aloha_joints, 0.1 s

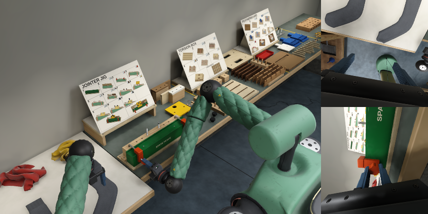R joints 98 10 -133 117 -2 -105 -156, 735 58 53, 100 0 2, 1 -30 -95, 26. L joints 102 77 -85 121 101 -103 45, 598 451 273, 0 0 -100, 0 -100 0, 110. Torso joints 637. Base. Camera -220 821 1264, 60 -56 -58, -69 -72 -3
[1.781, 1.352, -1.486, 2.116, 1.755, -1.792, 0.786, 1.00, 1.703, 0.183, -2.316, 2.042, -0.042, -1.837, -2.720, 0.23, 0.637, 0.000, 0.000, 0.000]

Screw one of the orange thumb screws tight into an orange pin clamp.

[1.781, 1.352, -1.486, 2.115, 1.755, -1.792, 0.787, 1.00, 1.584, 0.278, -2.190, 2.040, -0.181, -1.816, -2.390, 0.11, 0.637, 0.000, 0.000, 0.000]
